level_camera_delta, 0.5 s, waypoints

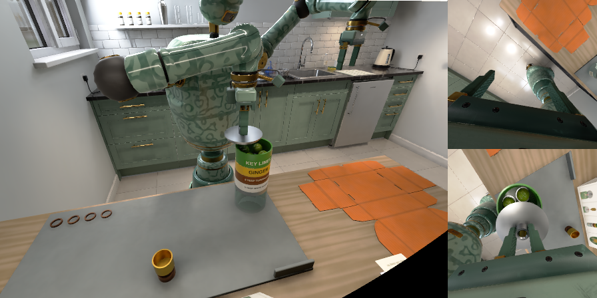R 51 244 525, 1 100 0, 0 0 -100, 25. L 497 134 884, 0 100 0, -76 0 -64, 110. Base. Camera 1366, -1 51 86, 100 2 0

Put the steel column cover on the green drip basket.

R531513501500500500489 L500500500 B500500500
